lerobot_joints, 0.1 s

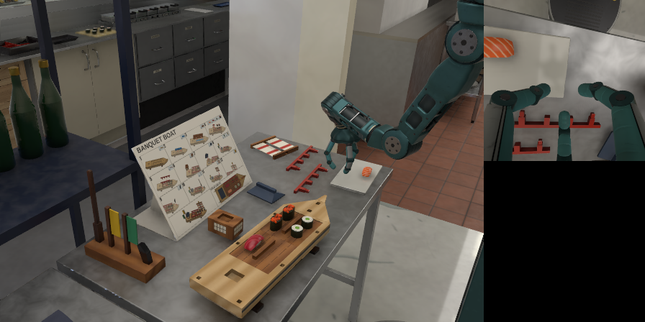R joints 19 17 88 -38 -109 -102, 407 -169 86, -9 11 -99, 36 93 7, 47, tips 0 -32 152, 27 16 152, -27 16 152. Torso joints 766. Base. Camera -26 1218 831, 46 -76 -46, -85 -53 2
{"j1.pos": 18.8, "j2.pos": 16.9, "j3.pos": 88.2, "j4.pos": -38.3, "j5.pos": -108.7, "j6.pos": -102.2, "grip.pos": 32, "thumb_x.pos": 0.0, "thumb_y.pos": -32.1, "thumb_z.pos": 152.4, "index_x.pos": 27.5, "index_y.pos": 15.9, "index_z.pos": 152.3, "middle_x.pos": -27.4, "middle_y.pos": 15.8, "middle_z.pos": 152.2, "t1.pos": 766.3, "forward.pos": 0.0, "left.pos": 0.0, "turn_left.pos": 0.0}

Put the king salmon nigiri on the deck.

{"j1.pos": 26.0, "j2.pos": 15.9, "j3.pos": 90.7, "j4.pos": -42.1, "j5.pos": -110.9, "j6.pos": -94.7, "grip.pos": 32, "thumb_x.pos": 0.0, "thumb_y.pos": -32.1, "thumb_z.pos": 152.3, "index_x.pos": 27.5, "index_y.pos": 16.1, "index_z.pos": 152.3, "middle_x.pos": -27.4, "middle_y.pos": 16.1, "middle_z.pos": 152.2, "t1.pos": 766.3, "forward.pos": -0.1, "left.pos": 0.0, "turn_left.pos": 0.0}
